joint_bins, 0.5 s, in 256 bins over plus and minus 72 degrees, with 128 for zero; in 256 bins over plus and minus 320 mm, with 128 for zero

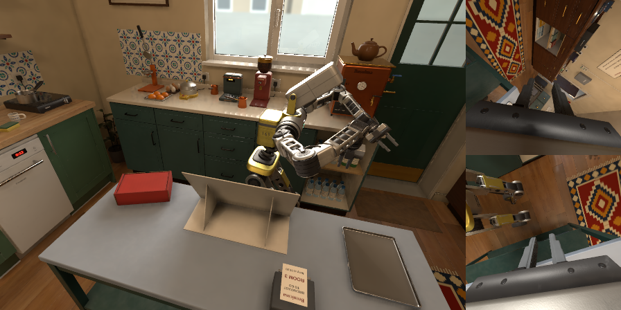R joints 121 65 -95 122 -60 91 -30, 334 -207 208, 0 21 -98, 100 0 0, 24. L joints 115 44 -117 110 -138 26 -1, 571 76 210, 75 -52 -41, 50 4 86, 36. Torso joints 339. Base. Camera 176 -1200 800, -31 78 -54, 92 38 3

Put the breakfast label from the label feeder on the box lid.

128 128 128 128 128 128 128 56 129 128 127 128 127 128 130 83 128 137 127 104
